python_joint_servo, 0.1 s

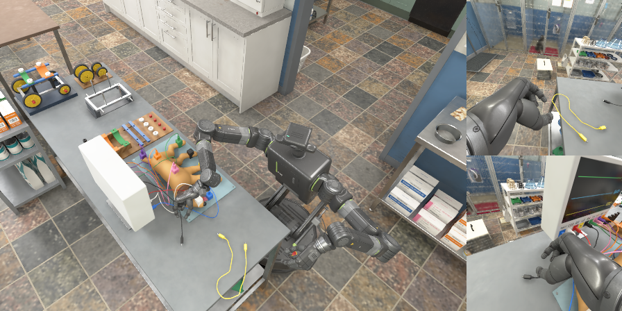R joints 123 35 -99 96 -121 80 -59, 666 -155 160, 43 30 -85, 66 -75 6, 10, tips 15 29 124, 15 65 126, 7 44 74, -10 40 66, -21 39 59. L joints 110 79 -61 114 92 -71 72, 500 301 253, 24 -63 -74, -94 -34 -1, 15, tips 15 -26 124, 15 -68 126, 6 -43 74, -10 -40 66, -21 -39 59. Torso joints 152. Base. Camera 1034 494 1446, -47 -45 -76, -73 68 5
right.servo_j([2.153, 0.618, -1.722, 1.667, -2.117, 1.392, -1.025])
right.gripper.move(0.010)
right.move_thumb(0.015, 0.029, 0.124)
right.move_index(0.015, 0.065, 0.126)
right.move_middle(0.007, 0.044, 0.074)
right.move_ring(-0.010, 0.040, 0.066)
right.move_little(-0.021, 0.039, 0.059)
left.servo_j([1.922, 1.385, -1.057, 1.982, 1.612, -1.242, 1.265])
left.gripper.move(0.015)
left.move_thumb(0.015, -0.026, 0.124)
left.move_index(0.015, -0.068, 0.126)
left.move_middle(0.006, -0.043, 0.074)
left.move_ring(-0.010, -0.040, 0.066)
left.move_little(-0.021, -0.039, 0.059)
torso.move(0.152)
base.move(0.000, 0.000, 0.000)

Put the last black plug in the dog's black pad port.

right.servo_j([2.057, 0.655, -1.738, 1.685, -2.147, 1.263, -1.075])
right.move_index(0.015, 0.064, 0.126)
right.move_middle(0.006, 0.044, 0.074)
left.move_index(0.015, -0.067, 0.125)
left.move_middle(0.006, -0.044, 0.073)
left.move_ring(-0.010, -0.041, 0.066)
